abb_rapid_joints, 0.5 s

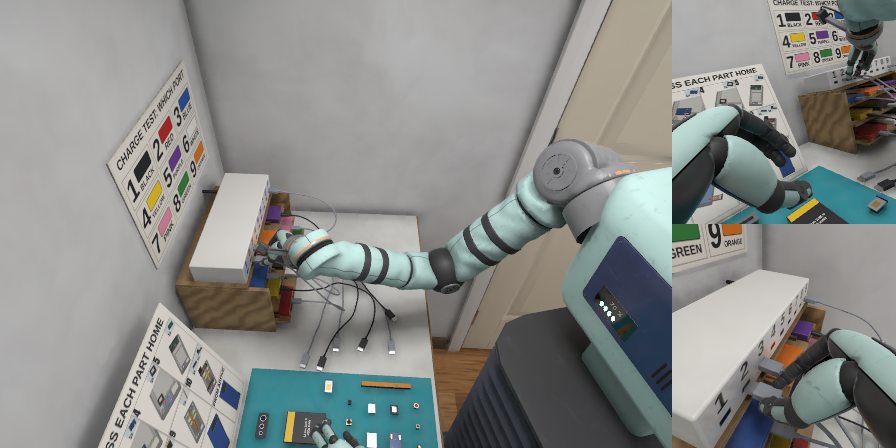R joints 28 11 6 96 2 -114 146, 542 -400 194, 61 -15 -77, -26 -97 -2, 4, tips 14 27 105, 13 51 106, 6 37 57. L joints 44 36 -67 94 13 -8 79, 457 -47 143, 3 -72 -69, -78 42 -47, 26, tips 13 -20 104, 18 -58 105, 4 -58 105. Torso joints 325. Base. Camera 509 192 875, -14 -69 -71, -98 19 0
T_ROB_R: MoveAbsJ [27.6,11.1,6.0,95.5,2.4,-114.5,145.9], vmax, fine, tool0;
T_ROB_R: g_MoveTo 4.4;
T_ROB_R: Set_thumb [13.6,27.0,104.7];
T_ROB_R: Set_index [12.9,50.8,105.9];
T_ROB_R: Set_middle [5.8,37.3,56.8];
T_ROB_L: MoveAbsJ [43.9,36.0,-67.1,94.2,12.8,-7.8,78.9], vmax, fine, tool0;
T_ROB_L: g_MoveTo 25.6;
T_ROB_L: Set_thumb [12.9,-20.2,104.2];
T_ROB_L: Set_index [17.6,-58.5,105.2];
T_ROB_L: Set_middle [3.6,-58.2,104.7];
Set_torso [324.7];
Set_base [0.0,0.0,0.0];

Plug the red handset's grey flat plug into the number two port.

T_ROB_R: MoveAbsJ [28.6,11.3,6.1,93.9,2.0,-114.0,146.1], vmax, fine, tool0;
T_ROB_R: g_MoveTo 0.0;
T_ROB_R: Set_thumb [14.4,31.9,103.6];
T_ROB_R: Set_index [14.2,46.1,104.3];
T_ROB_R: Set_middle [5.8,37.3,57.0];
T_ROB_L: MoveAbsJ [43.9,36.0,-67.1,94.1,12.8,-7.7,78.9], vmax, fine, tool0;
T_ROB_L: g_MoveTo 26.1;
T_ROB_L: Set_thumb [13.1,-19.8,104.2];
T_ROB_L: Set_index [17.6,-58.7,105.3];
T_ROB_L: Set_middle [3.6,-58.4,104.8];
